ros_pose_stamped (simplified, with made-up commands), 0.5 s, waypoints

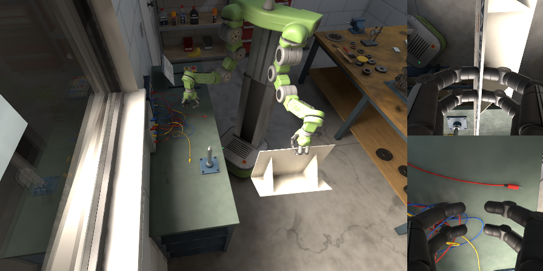R 390 -278 124, 0 0 -100, -61 79 0, 23, tips 18 -19 130, 18 20 131, -18 19 130, -18 -20 131. L 366 493 247, 0 1 -100, 70 72 1, 0, tips 18 13 129, 18 -2 128, -18 -2 129, -18 13 129. Base. Camera 1230 557 1250, -48 -41 -78, -64 77 -1
right_pose: {position: {x: 0.3898, y: -0.2783, z: 0.1239}, orientation: {x: -0.324, y: 0.946, z: 0.002, w: 0.001}}
right_gripper: {position: 0.0234}
right_thumb: {thumb_x: 0.0180, thumb_y: -0.0194, thumb_z: 0.1302}
right_index: {index_x: 0.0184, index_y: 0.0200, index_z: 0.1311}
right_middle: {middle_x: -0.0184, middle_y: 0.0194, middle_z: 0.1305}
right_ring: {ring_x: -0.0184, ring_y: -0.0195, ring_z: 0.1306}
left_pose: {position: {x: 0.3658, y: 0.4928, z: 0.2474}, orientation: {x: 0.377, y: 0.926, z: 0.004, w: 0.001}}
left_gripper: {position: 0.0000}
left_thumb: {thumb_x: 0.0184, thumb_y: 0.0126, thumb_z: 0.1292}
left_index: {index_x: 0.0184, index_y: -0.0017, index_z: 0.1284}
left_middle: {middle_x: -0.0184, middle_y: -0.0018, middle_z: 0.1286}
left_ring: {ring_x: -0.0184, ring_y: 0.0128, ring_z: 0.1294}
base: {forward: 0.0000, left: 0.0000, turn_left: 0.000}

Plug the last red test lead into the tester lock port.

right_pose: {position: {x: 0.3894, y: -0.2787, z: 0.1696}, orientation: {x: -0.325, y: 0.946, z: 0.002, w: 0.000}}
right_gripper: {position: 0.0233}
right_thumb: {thumb_x: 0.0181, thumb_y: -0.0187, thumb_z: 0.1301}
right_index: {index_x: 0.0184, index_y: 0.0198, index_z: 0.1310}
right_middle: {middle_x: -0.0184, middle_y: 0.0197, middle_z: 0.1304}
right_ring: {ring_x: -0.0184, ring_y: -0.0201, ring_z: 0.1306}
left_pose: {position: {x: 0.3655, y: 0.4924, z: 0.2944}, orientation: {x: 0.377, y: 0.926, z: 0.005, w: 0.002}}
left_thumb: {thumb_x: 0.0184, thumb_y: 0.0017, thumb_z: 0.1222}
left_index: {index_x: 0.0184, index_y: 0.0144, index_z: 0.1146}
left_middle: {middle_x: -0.0184, middle_y: 0.0142, middle_z: 0.1155}
left_ring: {ring_x: -0.0184, ring_y: -0.0051, ring_z: 0.1165}
